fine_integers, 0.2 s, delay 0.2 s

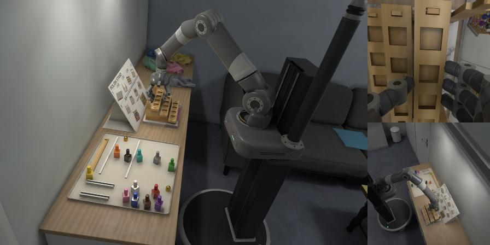R 467 -451 897, 3 -1 -100, 98 -18 3, 41, tips 0 -34 176, 30 31 178, 0 31 178, -30 31 178. Base. Camera 558 920 1687, -16 -81 -57, -99 10 13
46718,-45132,89746,23884,19997,259,4135,0,-3367,17561,3034,3100,17796,0,3097,17794,-3034,3094,17809,0,0,0

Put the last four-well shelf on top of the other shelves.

46741,-45151,91024,23880,19994,249,5198,0,-3953,17570,3034,3731,17800,0,3728,17811,-3034,3824,17827,16,-1,0
